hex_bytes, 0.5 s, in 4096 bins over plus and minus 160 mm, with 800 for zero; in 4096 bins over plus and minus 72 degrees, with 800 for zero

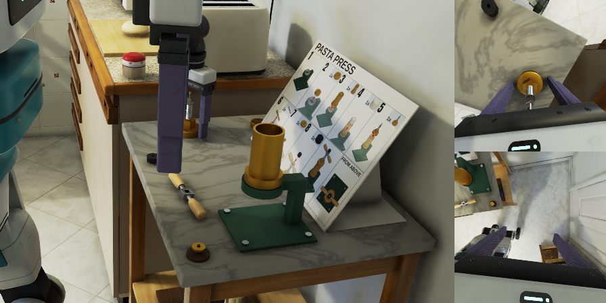R -38 286 599, 0 100 0, 3 0 -100, 128. L -49 640 1377, 0 100 0, -76 0 64, 92. Base. Camera 658, 4 45 89, 100 -8 0

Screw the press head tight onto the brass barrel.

8008008008008008000007FD7FE8227FF8027FF783800800800
